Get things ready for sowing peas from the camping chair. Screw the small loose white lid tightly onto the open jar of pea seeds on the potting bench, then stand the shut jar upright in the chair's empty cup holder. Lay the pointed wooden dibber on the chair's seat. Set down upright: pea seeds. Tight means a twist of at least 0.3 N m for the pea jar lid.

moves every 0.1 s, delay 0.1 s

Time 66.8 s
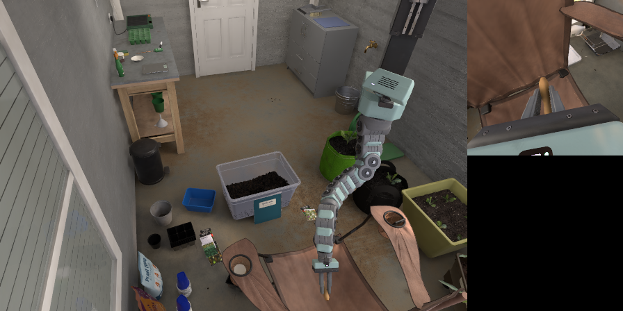C542 R602860401503578437400500496021e621803498

R514557519499503501500
R514556520499504501500
R515556521499504500500e514529521
R516554522499503500500e513527521
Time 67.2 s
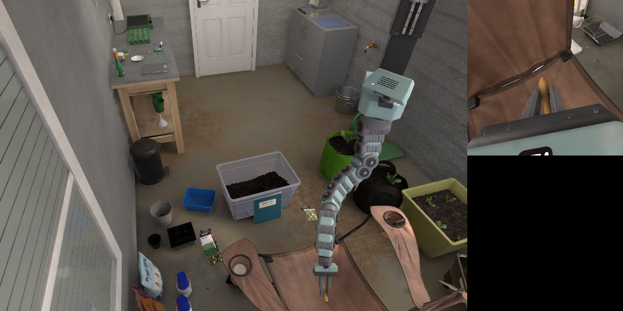C542 R608884409500577436400500501021e625818507

R515554525500503501500e512528523
R515552524500503501500
R511549517499503501500
R506544509
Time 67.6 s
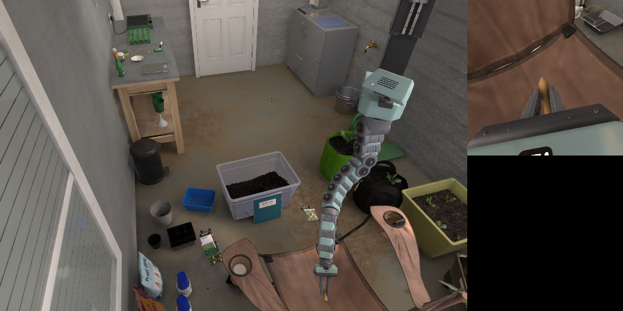C542 R614907419497577436400500505021e631830516

R501534502
R499526500
R499518499
R500514500
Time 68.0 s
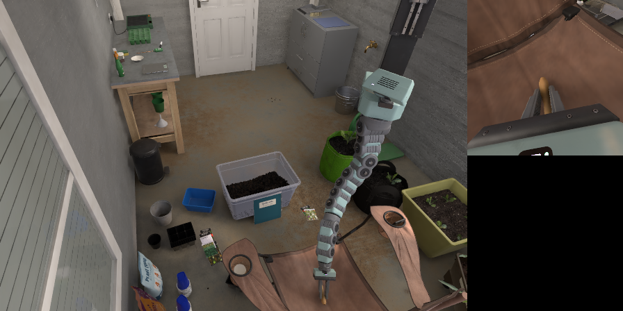C542 R615920421497576435400500506021e637838514

R500508499
R500505500501500500519
hold
R500502501
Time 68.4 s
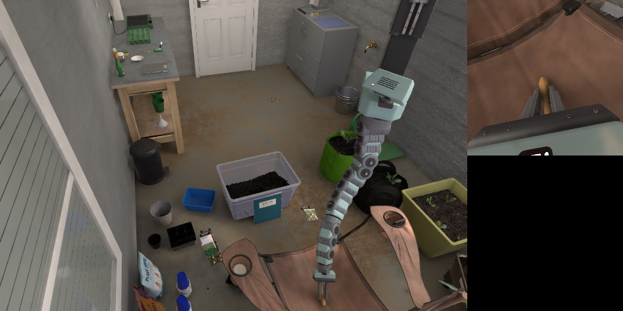C542 R616923420496576436400500506021e639839512

R500502501500500500500
hold
hold
hold
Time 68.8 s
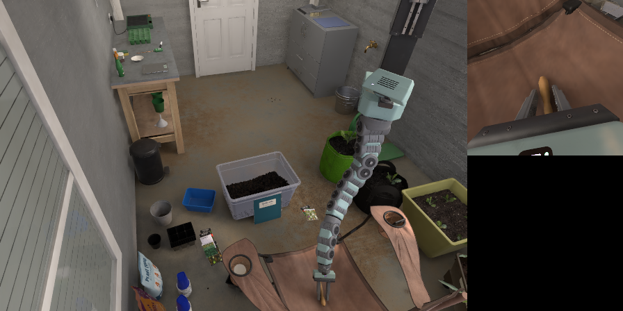C542 R616923421496576436400500506040e639839512

hold
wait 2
R500496500
R499490500
R499481502
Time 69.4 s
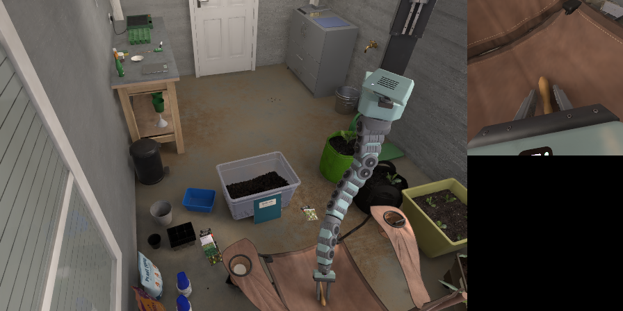C542 R616923421496576436400500506040e638839512

R500470504
R500458509
R501453515
R503461515
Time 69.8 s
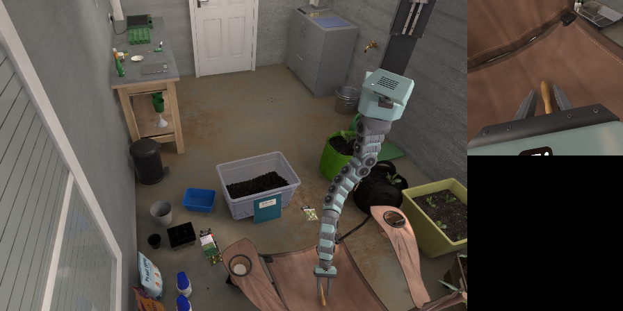C542 R615911423495577436400499506040e633834520

R504472511
R504478507e493494515
R501478507e498502514
R500479507e501505511
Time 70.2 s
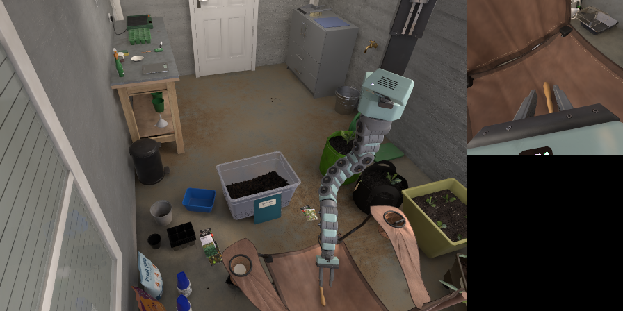C542 R616898428495577436400499506040e627828529

R499482504e502504508
R499489501
hold
hold
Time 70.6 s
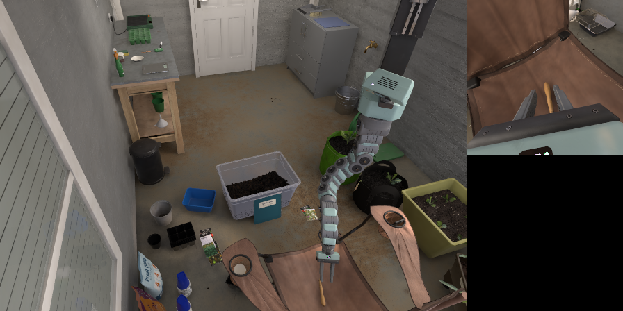C542 R616891431496577436400500506040e627829533

hold
hold
R500499500
hold
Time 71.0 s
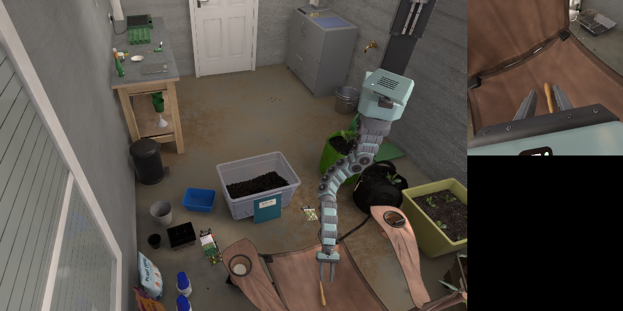C542 R616891431496577436400500506040e627829533

hold
hold
hold
hold
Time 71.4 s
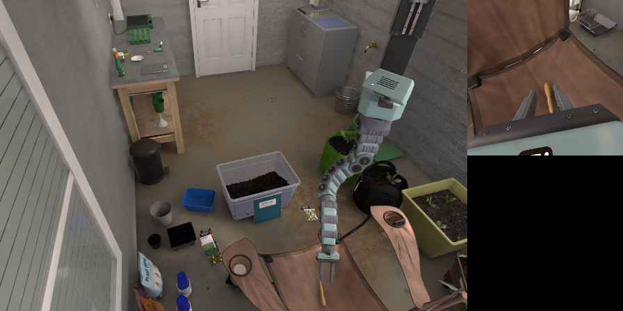C542 R616891431496577436400500506040e627829533

hold
hold
hold
hold
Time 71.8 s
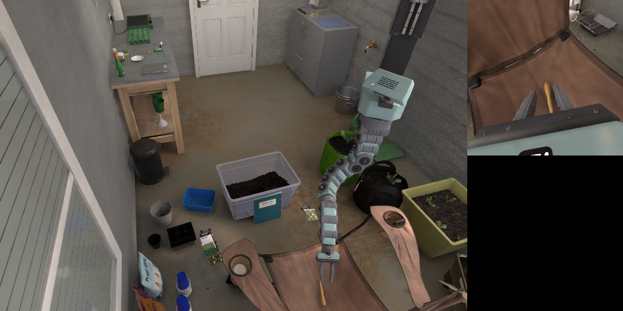C542 R616891431496577436400500506040e627829533

done
